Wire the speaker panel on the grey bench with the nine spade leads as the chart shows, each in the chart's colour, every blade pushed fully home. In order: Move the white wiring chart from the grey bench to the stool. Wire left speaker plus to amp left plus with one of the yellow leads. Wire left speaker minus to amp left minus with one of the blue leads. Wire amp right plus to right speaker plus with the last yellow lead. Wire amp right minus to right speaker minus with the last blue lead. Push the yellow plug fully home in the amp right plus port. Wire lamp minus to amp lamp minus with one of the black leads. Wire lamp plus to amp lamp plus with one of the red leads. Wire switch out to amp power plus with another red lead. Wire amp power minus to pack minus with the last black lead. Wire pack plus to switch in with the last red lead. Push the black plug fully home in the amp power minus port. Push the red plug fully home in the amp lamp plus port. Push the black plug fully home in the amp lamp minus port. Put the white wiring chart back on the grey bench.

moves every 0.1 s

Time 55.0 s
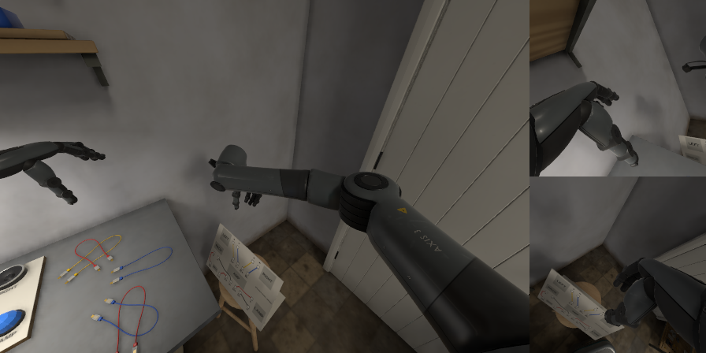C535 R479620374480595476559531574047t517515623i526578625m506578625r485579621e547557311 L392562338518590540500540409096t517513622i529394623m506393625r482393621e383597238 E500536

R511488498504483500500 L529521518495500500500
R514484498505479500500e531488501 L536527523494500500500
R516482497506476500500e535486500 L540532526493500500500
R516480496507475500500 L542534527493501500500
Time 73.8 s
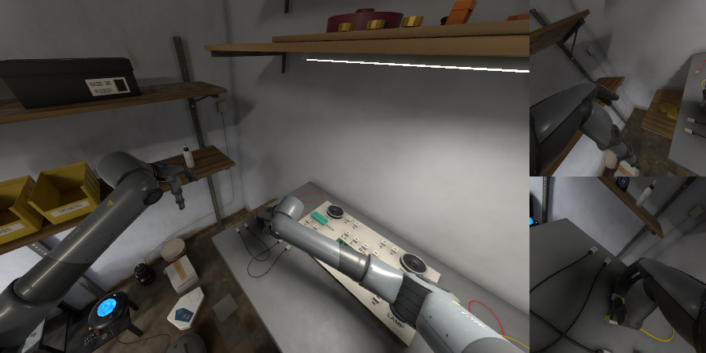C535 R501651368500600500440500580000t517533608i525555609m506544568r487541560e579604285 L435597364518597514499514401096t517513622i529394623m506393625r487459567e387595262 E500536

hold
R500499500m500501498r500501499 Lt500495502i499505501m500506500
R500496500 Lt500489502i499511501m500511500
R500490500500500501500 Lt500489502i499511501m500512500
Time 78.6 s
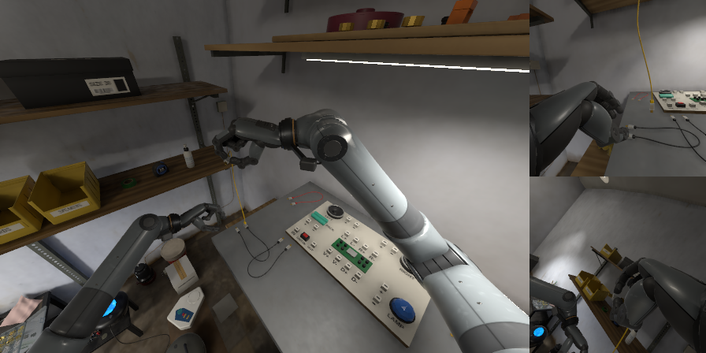C535 R478550340434574512427433514001t517533608i525555609m506545565r487542559e585587295 L459629358573568505465544417028t517475624i526431624m506431624r487460567e400613249 E500536

hold
hold
hold
hold
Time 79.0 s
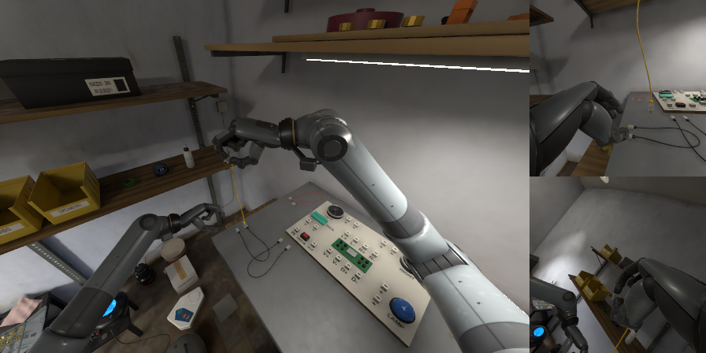C535 R478550340434574512427433514001t517533608i525555609m506545565r487542559e585587295 L459629358573568505465544417028t517475624i526431624m506431624r487460567e400613249 E500536

hold
hold
hold
hold
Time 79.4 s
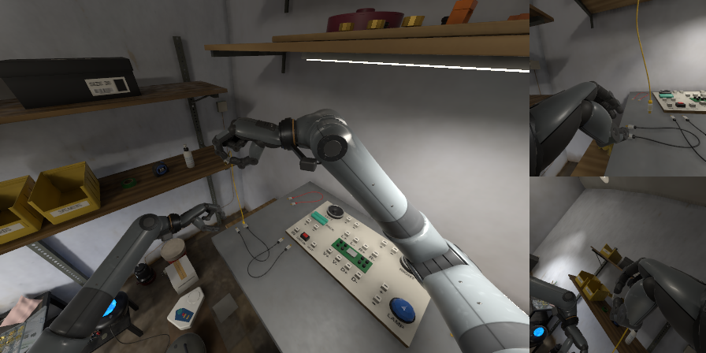C535 R478550340434574512427433514001t517533608i525555609m506545565r487542559e585587295 L459629358573568505465544417028t517475624i526431624m506431624r487460567e400613249 E500536

hold
hold
hold
hold
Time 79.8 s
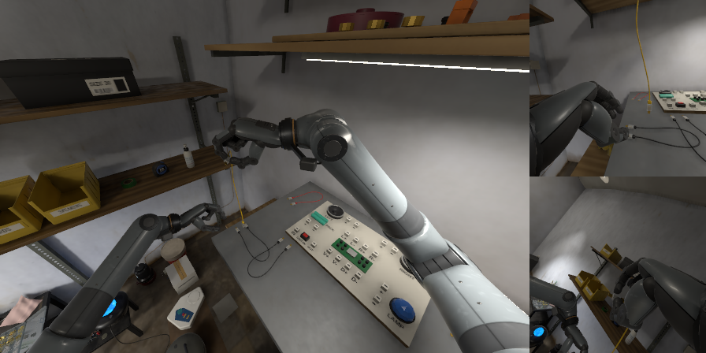C535 R478550340434574512427433514001t517533608i525555609m506545565r487542559e585587295 L459629358573568505465544417028t517475624i526431624m506431624r487460567e400613249 E500536

hold
hold
hold
hold
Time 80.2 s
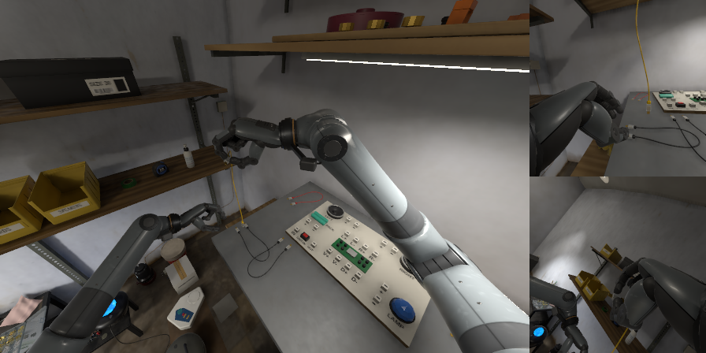C535 R478550340434574512427433514001t517533608i525555609m506545565r487542559e585587295 L459629358573568505465544417028t517475624i526431624m506431624r487460567e400613249 E500536

L503499501499500503500
L507497502497499506500
L512495505494497509500
L517495507490496513500
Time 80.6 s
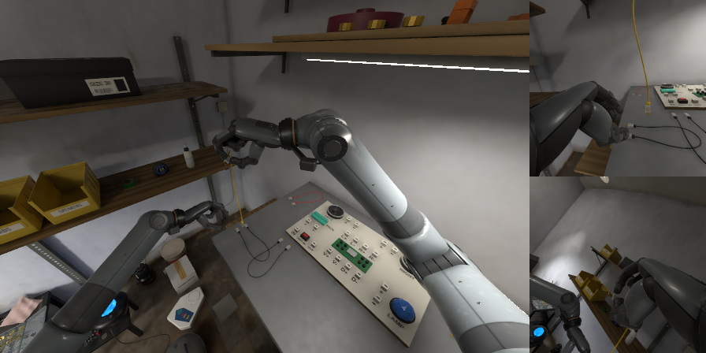C535 R478550340434574512427433514001t517533608i525555609m506545565r487542559e585587295 L462628359565576501463534414028t517475624i526431624m506431624r487460567e398611251 E500536

L522494509488496518500
L524494509487496520500
L524493507488495519500
L523494504490495516500
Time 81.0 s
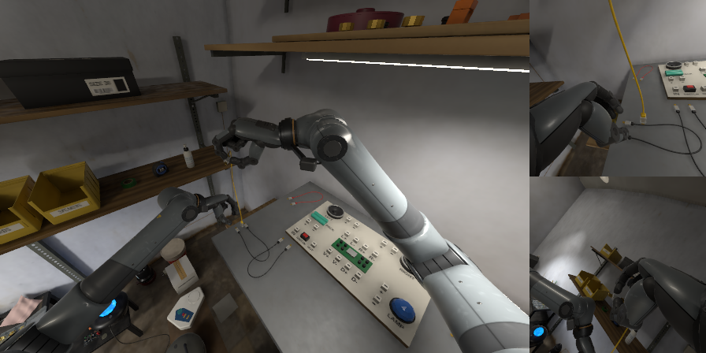C535 R478551340434574512427433514001t517533608i525555609m506545565r487542559e585587295 L471627362542590490463507407028t517475624i526431624m506431624r487460567e398606265 E500536

L521496497493497511500
L518498492495498507500
L515500488
L512500487
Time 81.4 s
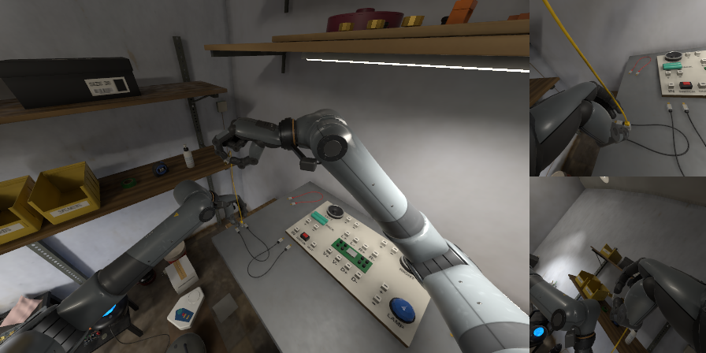C535 R478550340434574512427433514001t517533608i525555609m506545565r487542559e585587295 L478626358534593485465498406028t517475624i526431624m506431624r487460567e401605271 E500536

L508500489
L506500494
L503501497
L501500499
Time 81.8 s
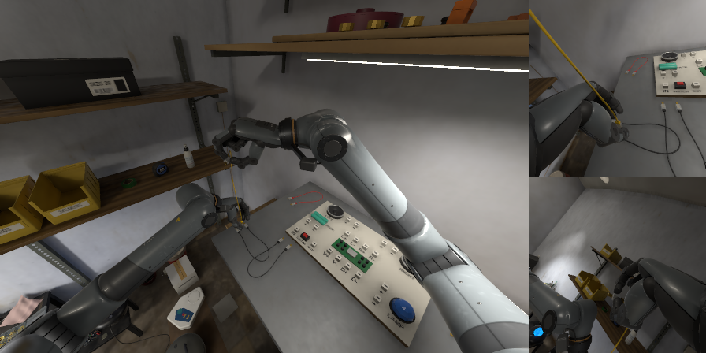C535 R478550340434574512427433514001t517533608i525555609m506545565r487542559e585587295 L480626356534593486465498406028t517475624i526431624m506431624r487460567e402606270 E500536

hold
hold
L496500499
L493500499
Rt500504497r500501499
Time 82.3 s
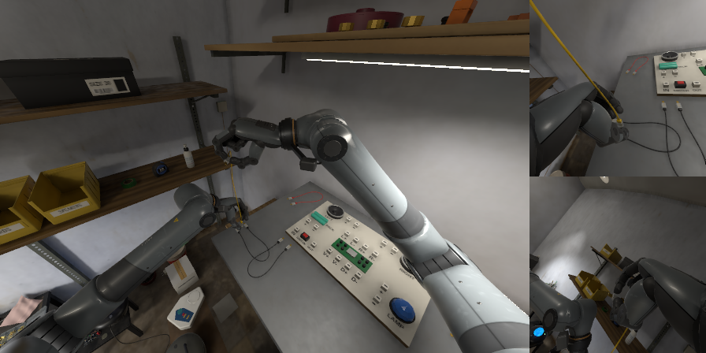C535 R478550340434574512427433514001t517533608i525555609m506545565r487542559e585587295 L478626356534593485465498406028t517475624i526431624m506431624r487460567e401606269 E500536

L498499500
hold
hold
hold
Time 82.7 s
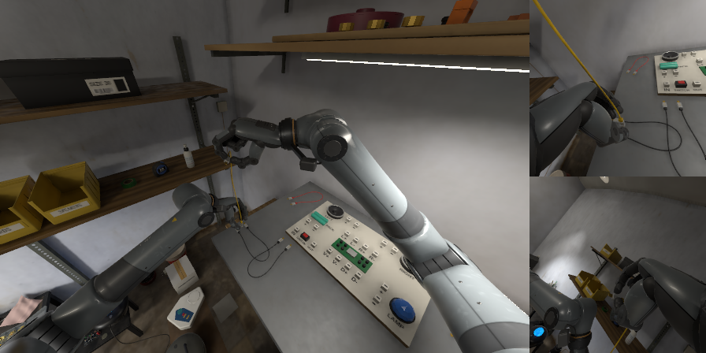C535 R478550340434574512427433514001t517533607i525555609m506545565r486543558e585587295 L478626356534593485465498406028t517475624i526431624m506431624r487460567e401605269 E500536

hold
hold
L500500500500500501500t500497500i500502500m500502500
Lt500494500i500504500m500504500
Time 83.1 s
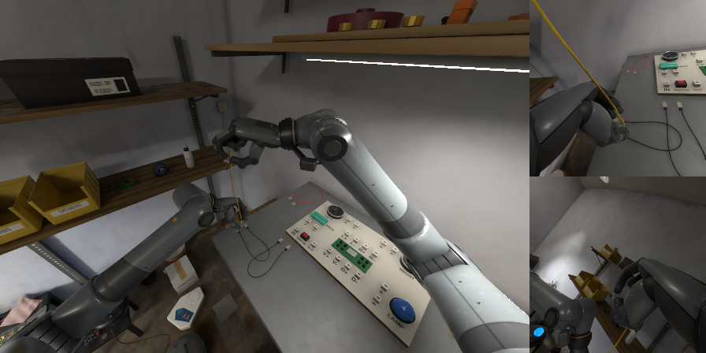C535 R478550340434574512427433514001t517533607i525555609m506545565r486543558e585587295 L478626356534593485465498406028t517475624i526431624m506431624r487460567e401605269 E500536

Li500504500m500504500
Lt500495500i500504500m500504500
L500500499t500495500i500504500m500504500
Lt500496500i500504500m500504500
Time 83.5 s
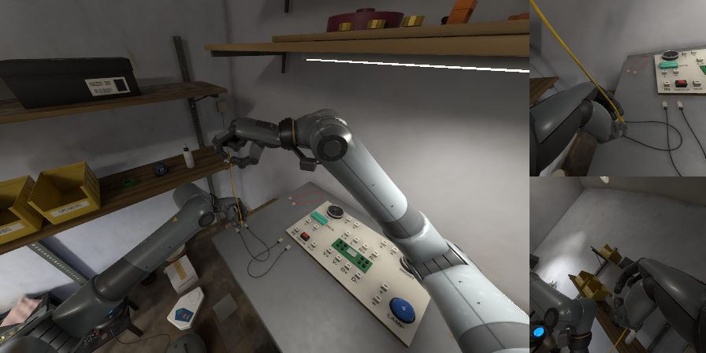C535 R478550340434574512427433514001t517533607i525555609m506545565r486543558e585587295 L478626356533593485465498406017t517469624i525436625m506436624r487460567e401605270 E500536

Lt500495500i500505500m500504500
Lt499495500i500505500m500504500
Lt499495500i500505500m500504500
Lt500495500i500505500m500505500
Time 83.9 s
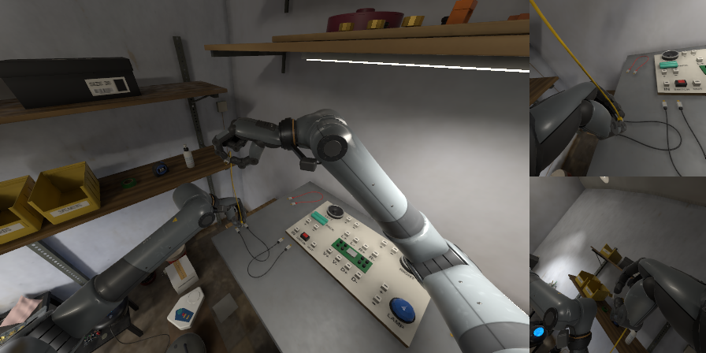C535 R478550340434574512427433514001t517533607i525555609m506545565r486543558e585587295 L478626356533593485465498406006t517463624i525441625m506441624r487460567e401605269 E500536

Lt500499500i500501500m500505500
Lm500505500
Lt501495499i500503499m500501500
Lt502484494i499509497m500504497r500500498
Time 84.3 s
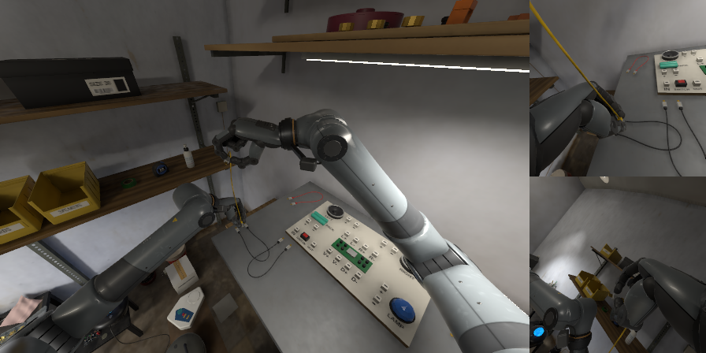C535 R478550340434574512427433514001t517533607i525555609m506545565r486543558e585587295 L478626356533593485465498406002t516462624i524442625m506446625r487460567e401605269 E500536

Lt503475490i499513495m500507495r500500497
Lt503474489i499515494m500509495r500500497
Li499516493r500500497
Lt505477489i499517493r500500497
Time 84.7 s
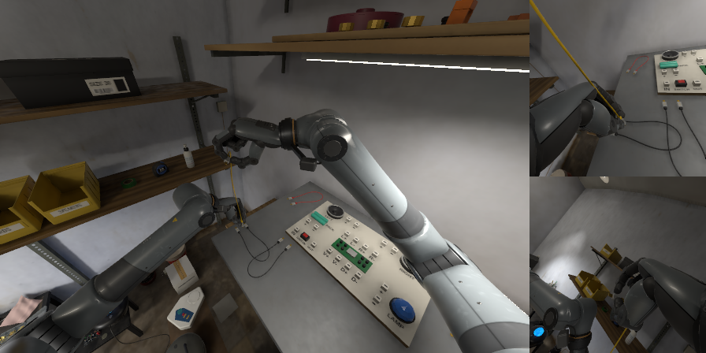C535 R478550340434574512427433514001t517533607i525555609m506545565r486543558e585587295 L478626356533593485465498406000t515457623i524442625m506449622r487460564e401605269 E500536

Lt505476489i498518493r500500497
Lr500500497
R501501500 L499498500m500508496r500500497
R503504501499501500500 L497494500500498501500i498519492
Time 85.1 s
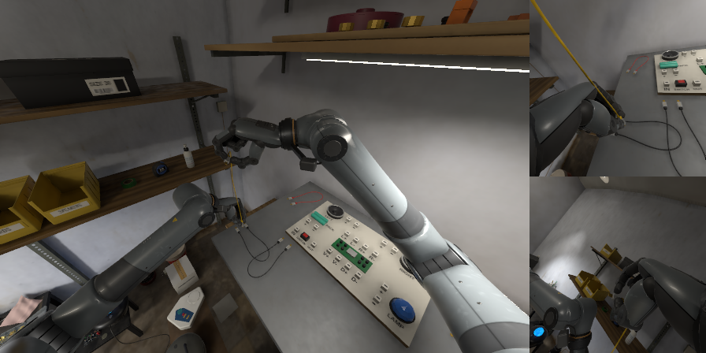C535 R478551340434574512427433514001t517533607i525555609m506545565r486543558e585587295 L478626356533593485465498406000t515457623i524442625m506449622r487460560e400605269 E500536

R506510501498502499500 L493489500501495502500t506475489r500499498
R511517502497503497500 L489482499503493504500
R515524503496504496500 L485475498504490505500
R518529504495505496500 L481468498505488506500i498520492m500508496r500499499
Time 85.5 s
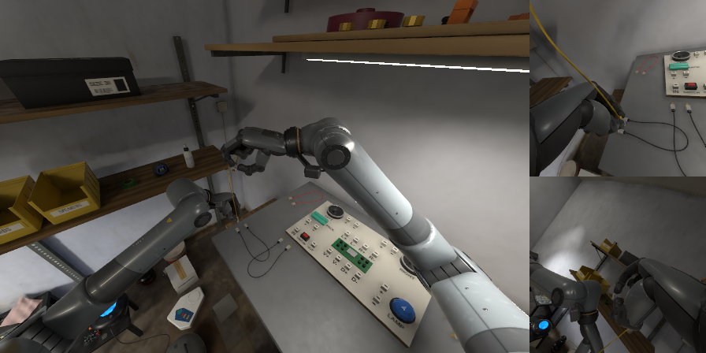C535 R482558341437577511425436520001t517533607i525555609m506545565r486543558e589589291 L473619356530595492475500403000t516457623i524442625m506450622r487459558e398604269 E500536

R519532505494505495500 L479465498505487507500
R520533505494506495500 L478465498505486507500
R519534505494506495500 L479465499505486507500
R518534505494505495500 L480465499505487508500
